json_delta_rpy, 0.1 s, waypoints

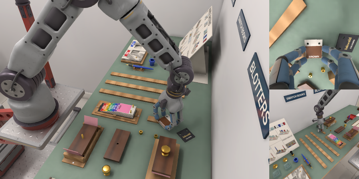R 808 123 875, -10 0 -99, 79 -60 -8, 43, tips 18 -29 146, 18 29 146, -18 29 147, -18 -29 147. Base. Camera 845 -433 1498, -22 73 -65, 96 29 0

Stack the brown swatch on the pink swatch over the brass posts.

{"arm": {"position": {"x": -0.8, "y": 0.4, "z": -7.3}, "rotation": {"roll": 0.1, "pitch": -0.3, "yaw": -0.1}, "thumb": {"thumb_x": 0.0, "thumb_y": -0.3, "thumb_z": 0.0}, "index": {"index_x": 0.0, "index_y": 0.0, "index_z": 0.1}, "middle": {"middle_x": 0.0, "middle_y": -0.1, "middle_z": 0.2}, "ring": {"ring_x": 0.0, "ring_y": -0.1, "ring_z": 0.1}}, "base": {"forward": 0.0, "left": 0.6, "turn_left": 0.0}}
